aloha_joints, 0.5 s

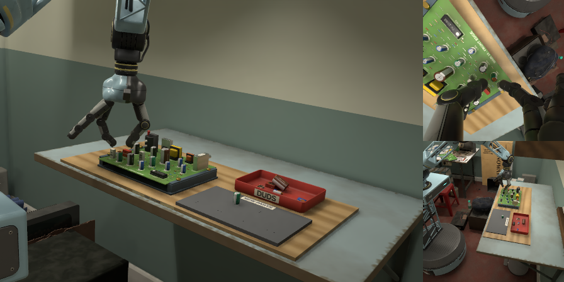R joints -8 47 38 92 -32 53 -88, 654 406 900, -4 2 -100, -82 57 4, 23, tips 0 -24 175, 30 124 157, 0 22 178, -30 123 159. Torso joints 478. Base. Camera 0 -534 1213, 71 66 -26, 69 -72 8
[-0.147, 0.828, 0.657, 1.613, -0.556, 0.919, -1.539, 0.15, 0.000, -0.024, 0.175, 0.030, 0.124, 0.157, 0.000, 0.022, 0.178, -0.030, 0.123, 0.159, 0.478, 0.000, 0.000, 0.000]

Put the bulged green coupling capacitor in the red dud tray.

[-0.149, 0.830, 0.659, 1.614, -0.559, 0.909, -1.542, 0.15, 0.000, -0.024, 0.175, 0.030, 0.125, 0.157, 0.000, 0.021, 0.178, -0.030, 0.125, 0.157, 0.478, 0.000, 0.000, 0.000]
